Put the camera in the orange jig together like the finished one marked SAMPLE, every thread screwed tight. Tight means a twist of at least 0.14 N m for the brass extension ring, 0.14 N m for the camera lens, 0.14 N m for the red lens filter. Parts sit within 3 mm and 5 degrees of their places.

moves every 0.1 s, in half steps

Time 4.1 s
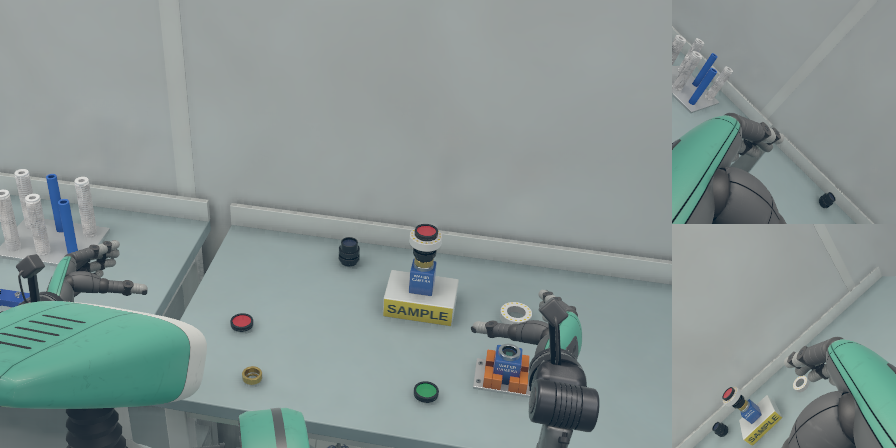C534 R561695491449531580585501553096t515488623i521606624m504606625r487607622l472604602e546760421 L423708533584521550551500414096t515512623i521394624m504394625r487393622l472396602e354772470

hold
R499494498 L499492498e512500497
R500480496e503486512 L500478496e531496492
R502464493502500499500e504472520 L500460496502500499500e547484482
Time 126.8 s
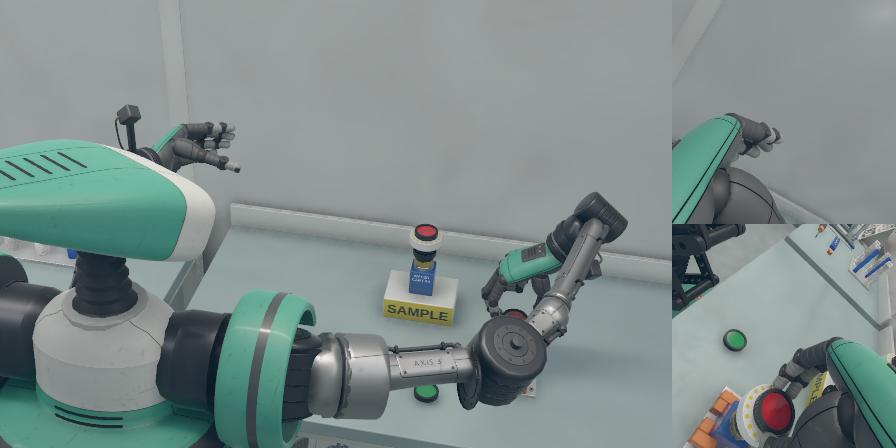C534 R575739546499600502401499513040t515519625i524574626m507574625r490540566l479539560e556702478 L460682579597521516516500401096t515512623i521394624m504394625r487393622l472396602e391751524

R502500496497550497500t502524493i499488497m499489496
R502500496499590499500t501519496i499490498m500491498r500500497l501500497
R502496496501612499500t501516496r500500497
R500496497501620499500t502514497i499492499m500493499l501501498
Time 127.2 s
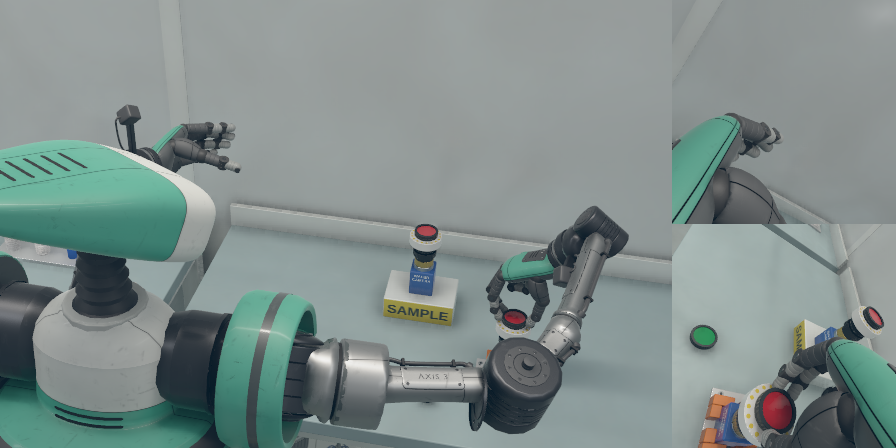C534 R575740545500600500419500559034t514523624i524573625m506571625r491540562l479539556e558699461 L460682578597521516516500401096t515512623i521394624m504394625r487393622l472396602e391751524

R499496499501618499500t502510498i499494499m500495499r500500497l500500498
R499496499503612500500t502507499i499495499m500496499l500500498e484404409
R497496500504606499500t501504500i499497500m500498500r499501497l500500498
R497496500504596499500t501503500r499501499l500501499
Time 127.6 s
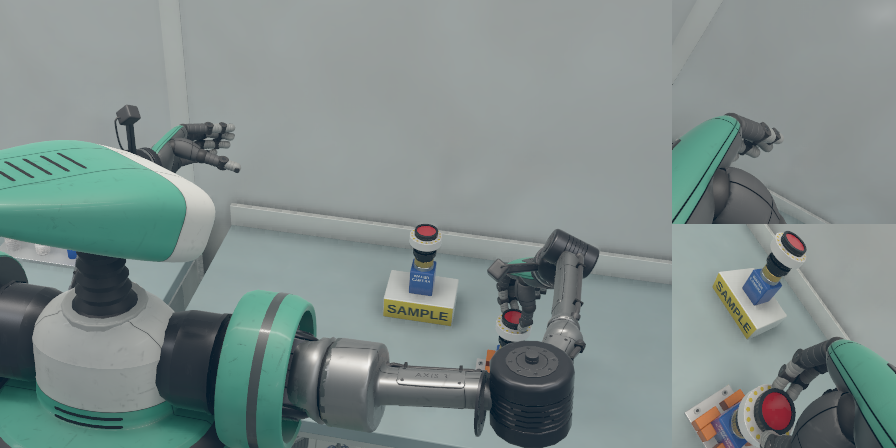C534 R574740545500600499484501599036t514521624i524573625m506572625r490540559l479540553e556681442 L460682578597521516516500401096t515512623i521394624m504394625r487393622l472396602e391751524

R497498500501588499500i500498500m500499500r499502500l500501500
R496498501501584499500t502503499r500501502l500500502
R496498501501584499500t502502500m500499500r500500503l500499503
R497498503501586499500i499499500r500500503e505504512
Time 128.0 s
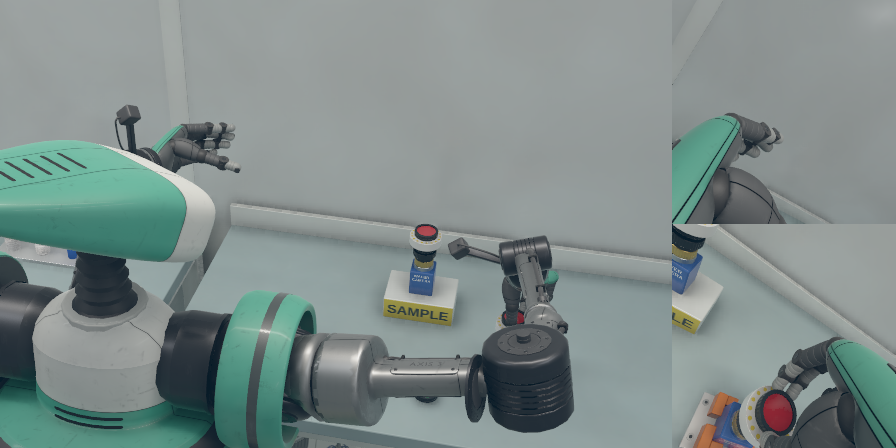C534 R574740545500600499542501591037t515521624i524573626m506573626r490541560l478540555e554673440 L460682578597521516516500401096t515512623i521394624m504394625r487393622l472396602e391751524

R497498503501594499500r500500502l501499502
R498498504503608497500r500500502
R500500503503618497500m500498499l501500501
R503502500501622499500t500501499l500500501e510674602
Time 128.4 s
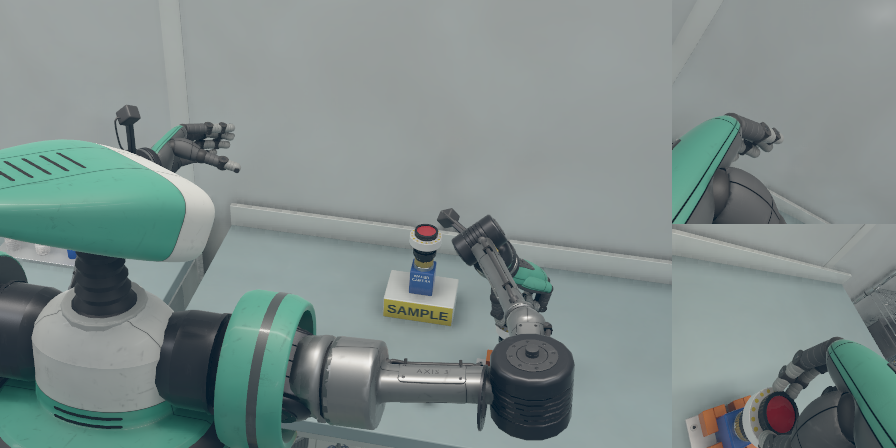C534 R573740545500600500590500543037t516521625i523572626m506573626r490541563l479539557e558687449 L460682578597521516516500401096t515512623i521394624m504394625r487393622l472396602e391751524

R500504497500608500500r500500501l500500501
R494502500499582499500
Rt500501500m500499500
R496500498496496498500t501500501m500499500r500500499l500500499
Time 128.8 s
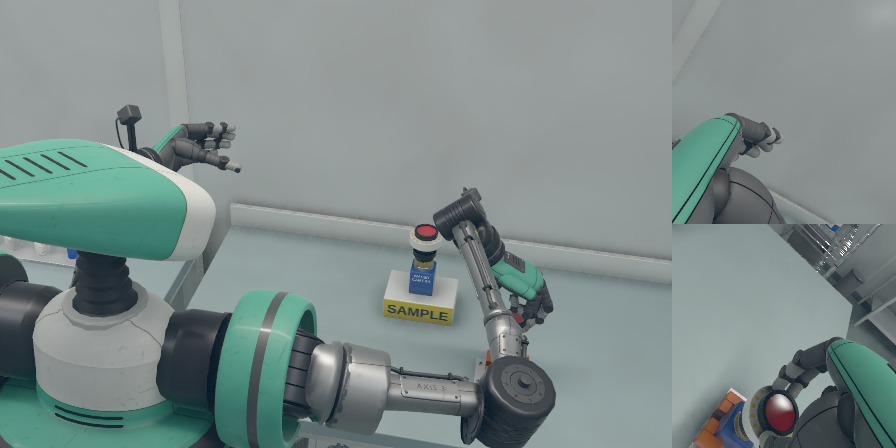C534 R574740546500600501599500488038t515520624i523573626m506574626r490541564l479539558e556708464 L460682579597521516516500401096t515512623i521394624m504394625r487393622l472396602e391751524

R500500497497450500500t501499501i500501500m500501500
R503498497499412501500t500498500i500502500m500502500
R501496499500390500500t500497500i500502500m500503500e503334394
R497494500500382500500t500497500i500503500m500503500
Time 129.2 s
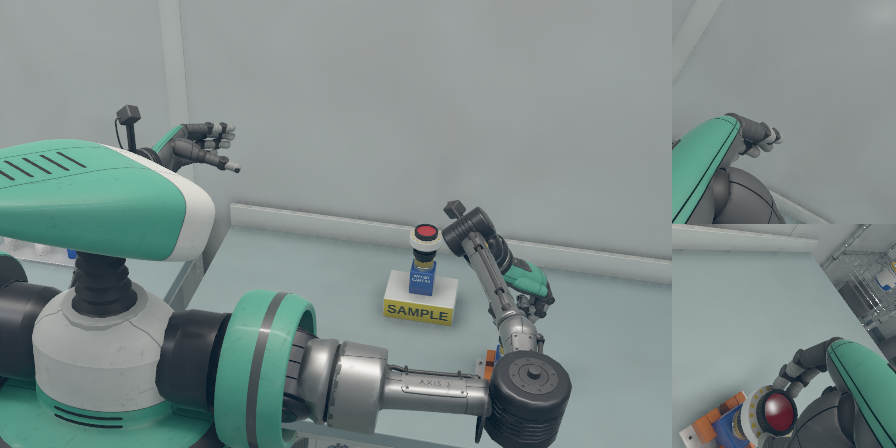C534 R574740545500600499593500538042t516518625i523575626m506576626r490541563l478539557e558691450 L460682578597521516516500401096t515512623i521394624m504394625r487393622l472396602e391751524

R499496499500388503500t500496500i500506500m500504500r500500501l500500501
R501494499500400503500i500504500r500500502l500500502
R504496499501410501500
R507496499503414500500r500500502
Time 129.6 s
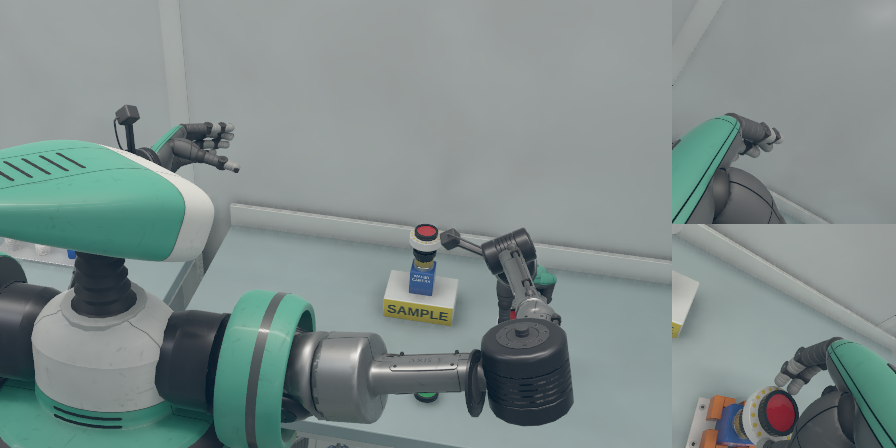C534 R573740545500600498546502589050t515515625i523579626m506579626r490540564l478539558e554672441 L459682578597521516516500401096t515512623i521394624m504394625r487393622l472396602e391751524

R507498499501416501500l501500501
R506498500501418501500
R501500501500412503500
R501498501501402501500
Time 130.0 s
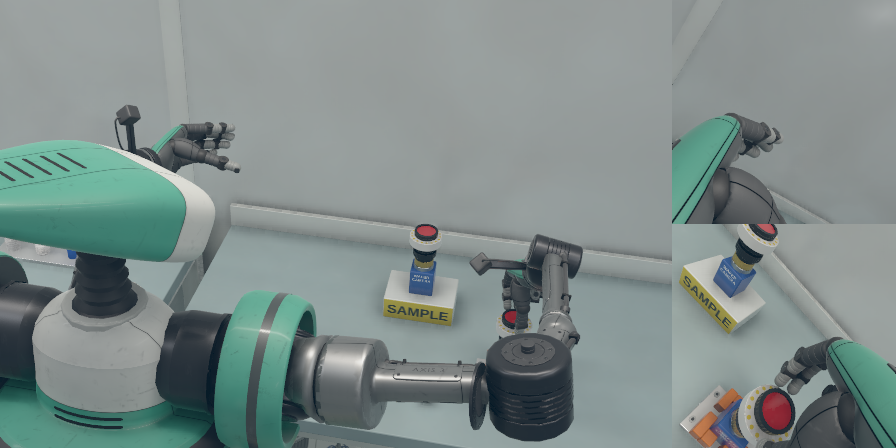C534 R574740545500600499489501599050t515514625i523579626m506580626r490540566l479539559e556679441 L460682578597521516516500401096t515512623i521394624m504394625r487393622l472396602e391751524

R500500503499394501500
R501500501499386501500
R500502500499382501500t499505500i500495500m500495500
R500504500499380501500
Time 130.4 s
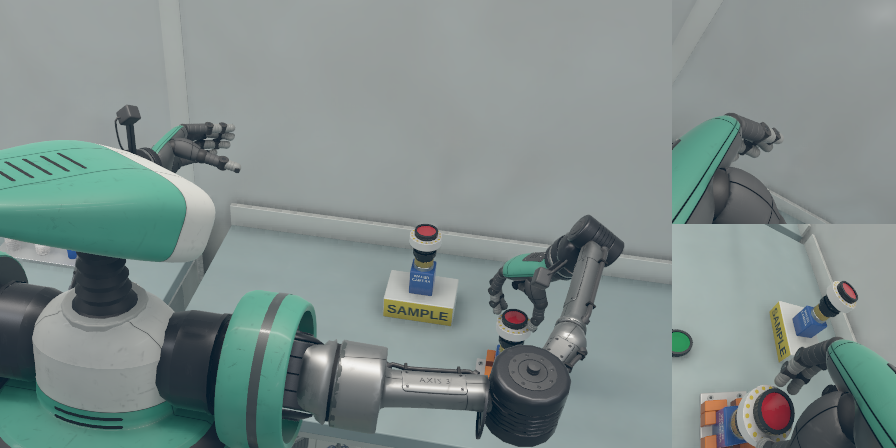C534 R575739545500600501423499564048t515515625i523578626m506578626r490540566l479539559e558698458 L460682578597521516516500401096t515512623i521394624m504394625r487393622l472396602e391751524

R497502500497392500500t500505500i500494500m500495500e480540632
R496500501496416501500t500502499i500498499m500499499
R499498499496448498500t501512497i500493498m500494498r500500499l500500499
R499500499496476498500t502520495i499489497m500490497r500500497l500500497
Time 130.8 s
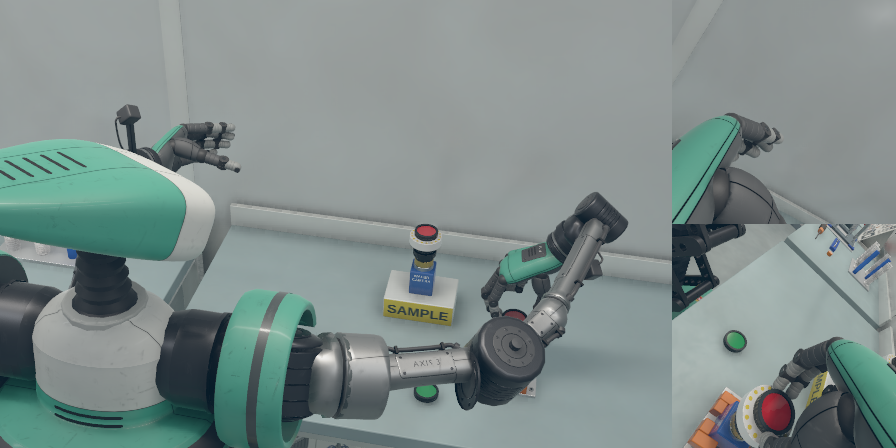C534 R574739546499600501400499510037t515521624i523573625m506573624r490540566l479539559e555703479 L460682579597521516516500401096t515512623i521394624m504394625r487393622l472396602e391751524

Rt502524494i499487497m500489497
Rt501522495r500500497l501500497
Rt501520495i499488498m500493498r500500497
Rt501513497i499492499m500496499l501501498
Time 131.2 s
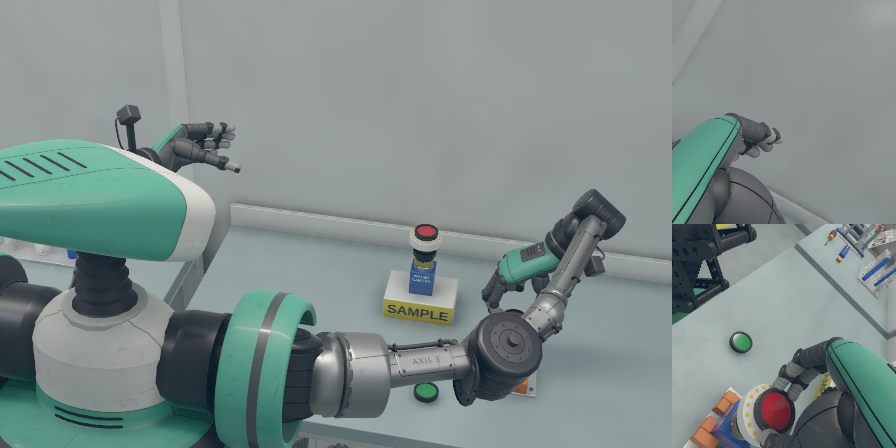C534 R575739546500600500400500507034t515523624i524572625m506571624r490540561l479539555e555703480 L460682578597521516516500401096t515512623i521394624m504394625r487393622l472396602e391751524

R499498499500502500500t500507499i500495500m500498500r500500497l500500498
R500500497500516500500t500506499i500496499m500499500l500500498
R501500499501538499500t500505499i500496499m500499500r500501497l500500498
R503500497501572499500t501504499r499501499l500501499
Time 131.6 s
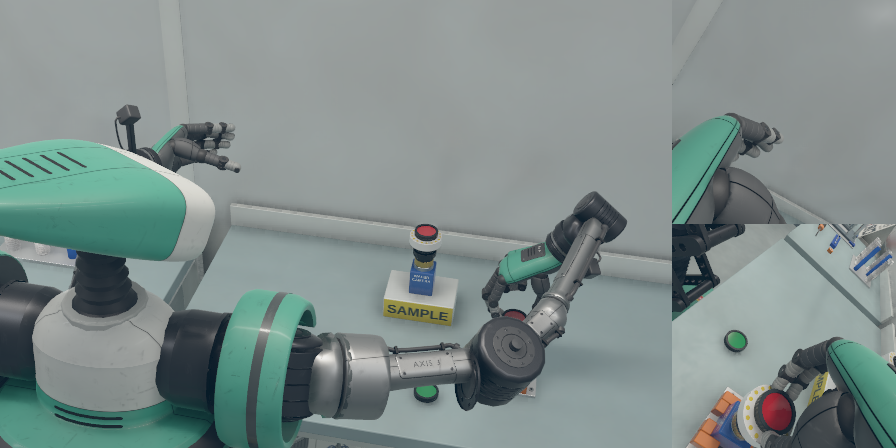C534 R575739546500600500402500518036t514521624i524572625m506572625r490541558l479540553e556703476 L460682579597521516516500401096t515512623i521394624m504394625r487393622l472396602e391751524

R503498497501600499500m500499500r499502499
R502496496501616499500t503507500m500498500l500501500
R499496499501620499500t503510499i499494499m500497499
R497496500501620499500m500496499r500501499l500501499e489382391
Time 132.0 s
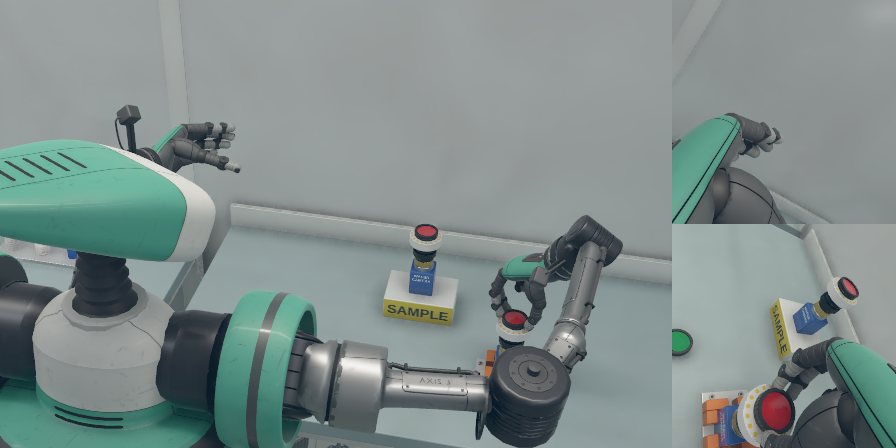C534 R575740545501600499439501580035t515522624i524573625m506572625r490542558l478541552e558693452 L460682578597521516516500401096t515512623i521394624m504394625r487393622l472396602e391751524

R497498500504616499500t502506498i499495499m500497499
R499496499504606499500t502505499i499496500m500498500
R497496500504592499500t502504500i499497500m500499500
R497496503504584499500t502506499i499495499m500498499r500499501l501499501e480428496
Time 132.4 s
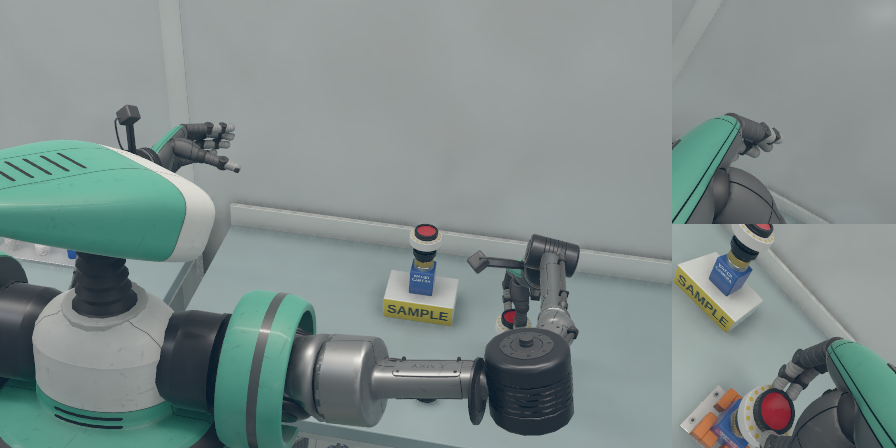C534 R574740545500600499508501600036t515521624i524573626m506572625r490543557l478542552e554674441 L460682578597521516516500401096t515512623i521394624m504394625r487393622l472396602e391751524

R497496503504580499500t502506499m500498499
R496496504503580500500t502504499i499497499m500499499e488448522
R494496505501580499500t503505499r500500501l500500501
R496498504501584499500t503507499i499496500m500499500
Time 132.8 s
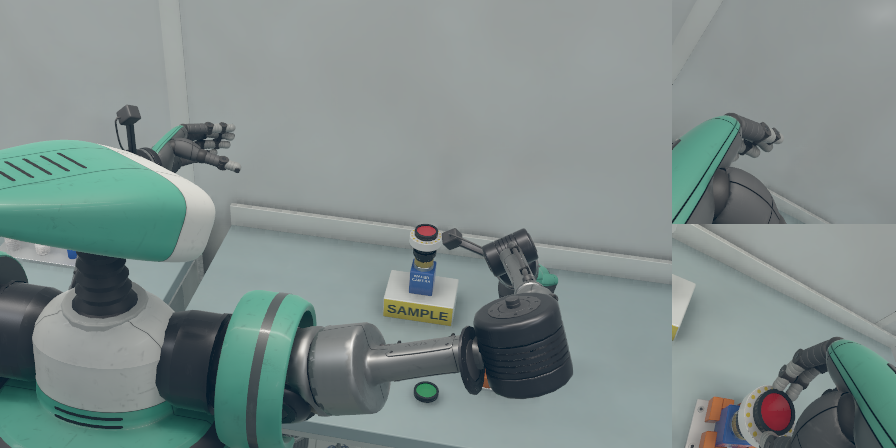C534 R574740545499600499559501580036t515521624i523572625m506571624r490542558l479541553e552664444 L460682578597521516516500401096t515512623i521394624m504394625r487393622l472396602e391751524

R497498506503590497500t503510499i500495500m500497500r500501500
R498498504503594497500t502512498i500493499m500496499r500501498l500501499e522542553
R498498504501590499500t502509498i499494499m500497499l500501498e508506571
R497498503500584500500t502507499i499494499
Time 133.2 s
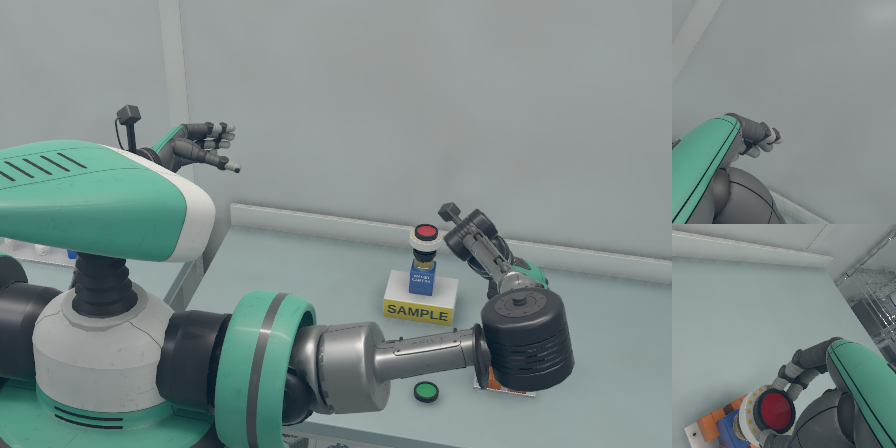C534 R574740545500600500595500531035t515522624i524572626m506571625r490543557l478542552e555669454 L460682578596521516516500401096t515512623i521394624m504394625r487393622l472396602e391751524

R494498505500576500500t502505499i499495499m500498500
R494498505500564500500i500496499r500500501l501499501
R496500504500540500500t501503500i500497500m500499500
R499500501500500500500t501500500i500499500m500499500r500500499l500501500
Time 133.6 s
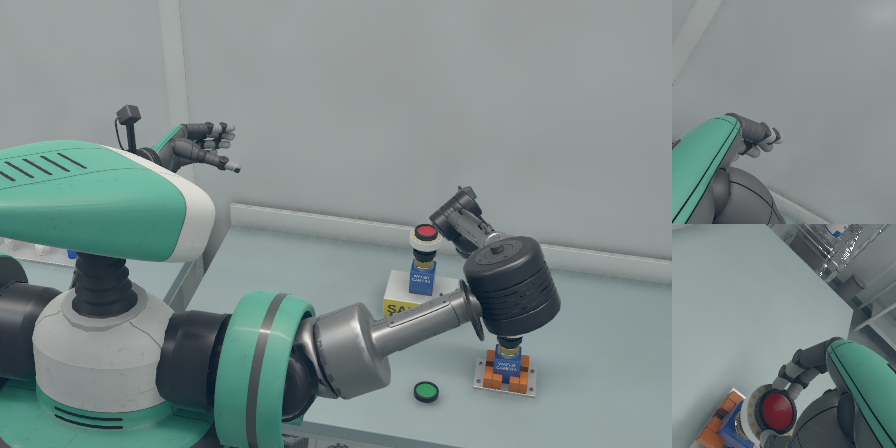C534 R574740545500600499599500488036t515522624i524573626m506573625r490543558l479541552e553663468 L460682578597521516516500401096t515512623i521394624m504394625r487393622l472396602e391751524

R501498499500464500500t500499500i499500500m500499499r500500499l500501499
R504498496499436501500t501498500i500501500m500500499e520540427
R503500497499422501500t500498500i500502500m500502500e515536416
R500500497499410501500t500497500i500503500m500503500e498500421
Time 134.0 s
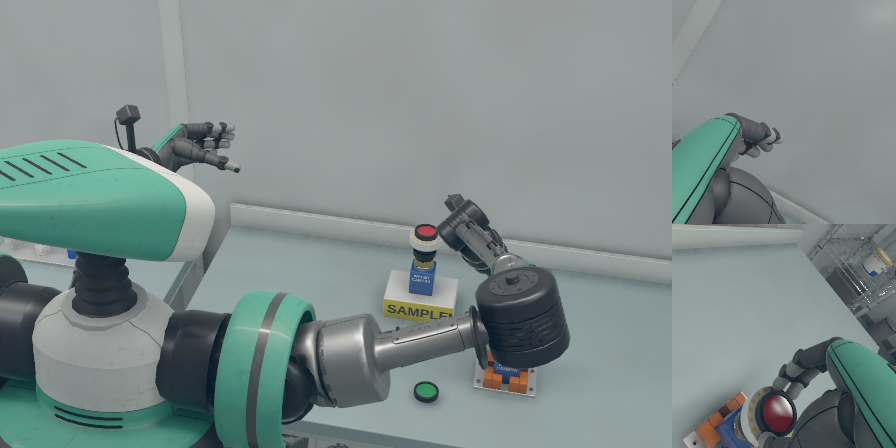C534 R574740545500600499597500524040t515519624i524574626m506574625r490543557l478542551e555668457 L460682578597521516516500401096t515512623i521394624m504394625r487393622l472396602e391751524

R500500497500400500500t500495500i500505500m500506500r500499502l500499502e482468430
R503498494500400500500m500505500
R503498494499408501500r500498506l501498505
R504498496499418501500m500501501r500500504l500499504
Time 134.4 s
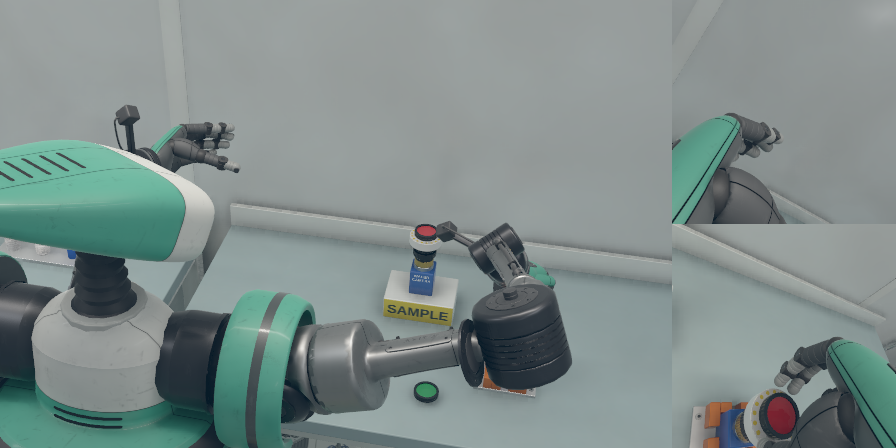C534 R573740545500600499560501580050t515515624i524579626m506580625r490541560l478540554e552663445 L459682578597521516516500401096t515512623i521394624m504394625r487393622l472396602e391751524

R506498497500424500500r500500503l500500503
R506498497500426500500m500499500r500500502l500500502e509534483
R504498499500426500500
R504500499500422500500r500500502l500500501
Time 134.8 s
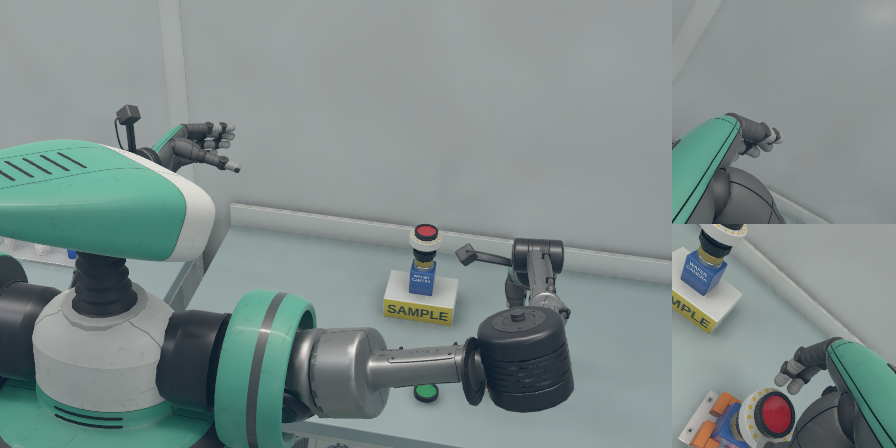C534 R574739545500600500513500599050t515514624i524579626m506579625r490541564l478540558e553669441 L460682578597521516516500401096t515512623i521394624m504394625r487393622l472396602e391751524

R501502499499410501500r500500502l500500501
R500502500499398501500
R501502501499388501500r500499501
R503502500499384501500t500502500i500498499m500499500l501499501
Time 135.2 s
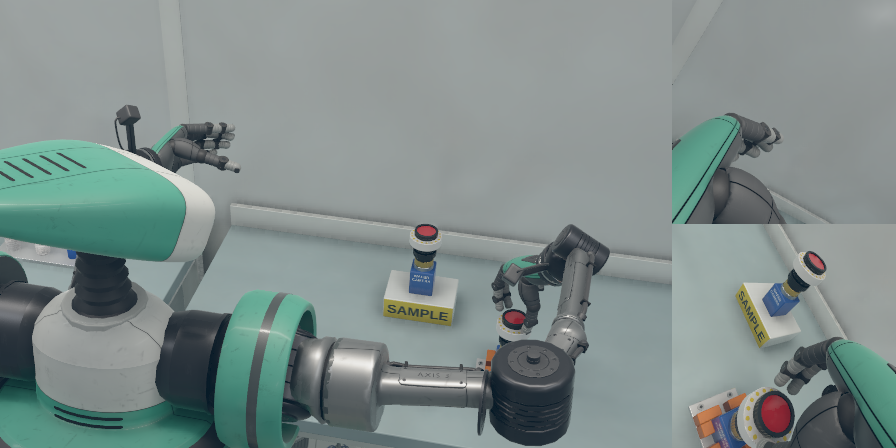C534 R574739545500600501448499585050t515514624i524579626m506579625r490541566l478540559e558689449 L460682578597521516516500401096t515512623i521394624m504394625r487393622l472396602e391751524

R503504497497380500500t500505500i500495499m500495500
R499504499497382500500i500495500
R494502500496400501500t500504500i500496500m500495500
R496500498494430500500t500501500i500500501m500499500e482494584
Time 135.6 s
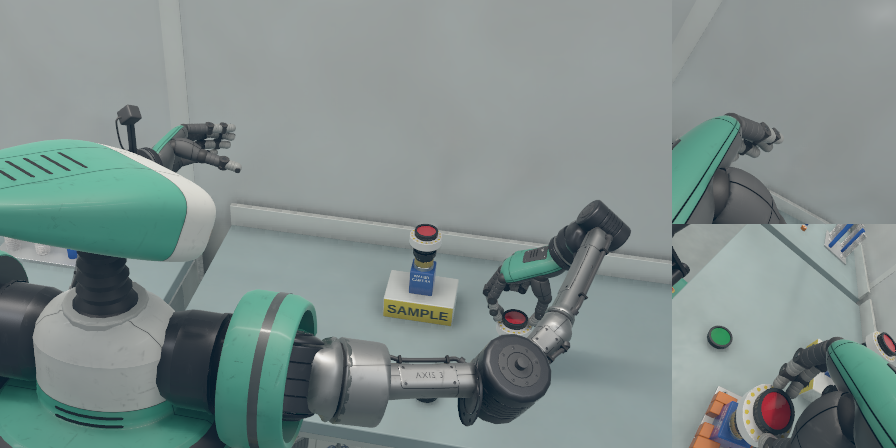C534 R575740546499600502403498524040t515519624i524574625m506574625r490540566l479539559e556706475 L460682579597521516516500401096t515512623i521394624m504394625r487393622l472396602e391751524

R499498496496476498500t500512498i500495499m500495499r500501499l500500499
R503498494497520497500t501523495i499490498m500490497r500500497l500500497
R503502494497564497500t502525493i499488497m500489496l501500497
R504500496500598497500t503519495i499490498m500491497r500500497
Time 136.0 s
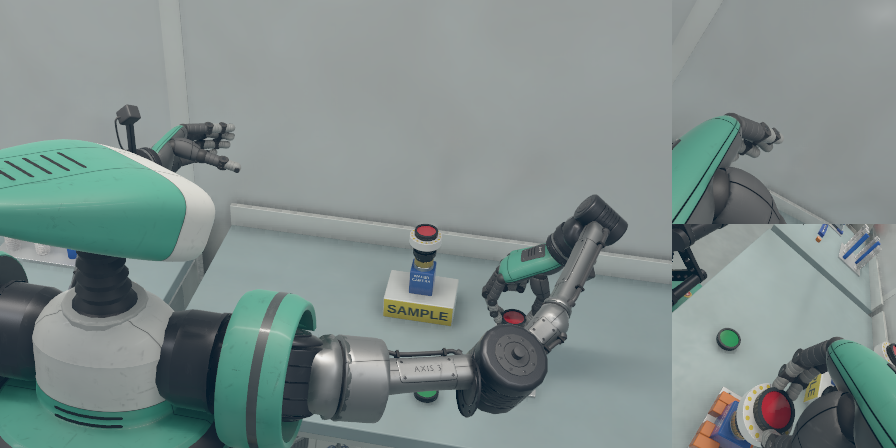C534 R574739546500600501402500522035t514523624i524573625m506572625r490540564l479539557e556704473 L460682579597521516516500401096t515512623i521394624m504394625r487393622l472396602e391751524

R502496496501616499500t503517496m500492498r500500497l501501498
R500496497501622499500t503514497i499492499m500493499l500500498
R497496500501622499500t503511498i499493499m500495499r500500497l500500498e489364385
R497496500503620497500t502508498i499495499m500496499l500500498
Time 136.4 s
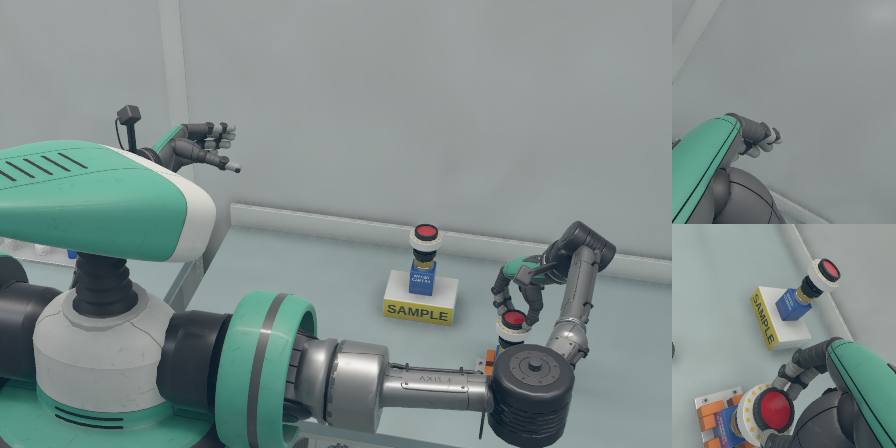C534 R575740545501600499455501590035t515522624i524572625m506571625r491540560l479539554e558687448 L460682578597521516516500401096t515512623i521394624m504394625r487393622l472396602e391751524

R497496500504608499500t502506499i499496499m500497499r500500497l500501498e472384452
R497496500504590499500t501505500i499497500m500498500r499501498
R497496503503578500500t502506499l500501499
R496496504501576499500t502507499r499502500
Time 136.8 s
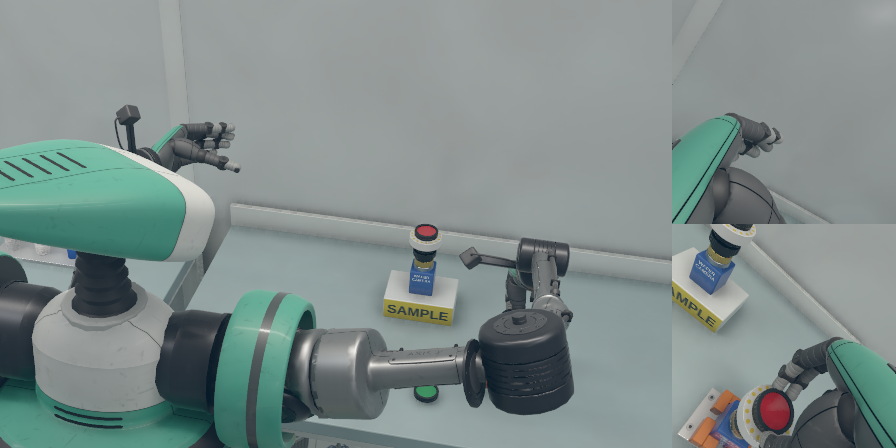C534 R574740545500600499514501599036t515521625i524573625m507571625r490540558l479540553e553667442 L460682578597521516516500401096t515512623i521394624m504394625r487393622l472396602e391751524

R493496504501574499500t502506499e479436527
R493496504501574499500t501504499i500497499m500499499r500501501l500500501e492472524
R496498504501582499500t501503500i500498500m500499500r500500502l500500502e506500527
R498498504503600497500t501503500r500499503l501499503
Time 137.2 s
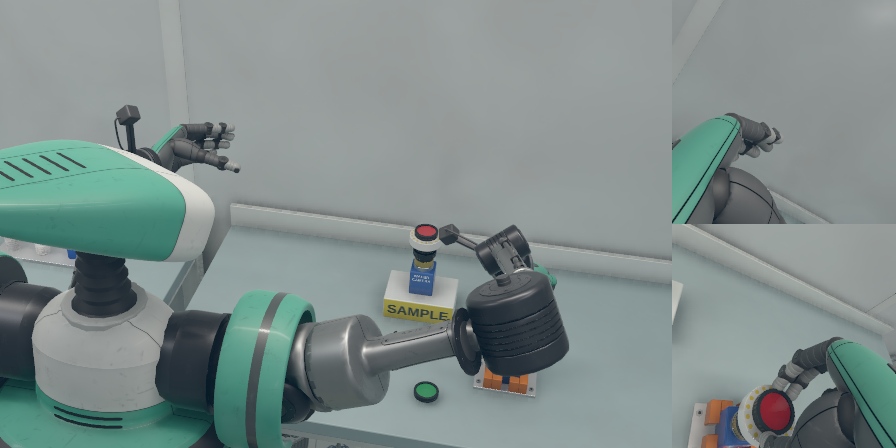C534 R574740545499600499567501574037t515520624i524572626m507572625r490542559l478541553e551660447 L460682578597521516516500401096t515512623i521394624m504394625r487393622l472396602e391751524

R497498506503614497500t502506500i499498500e512512573
R497498506501620499500t503505499
R494500505501608499500t502504499
R493500507500582500500t502503499i500498499r500500501
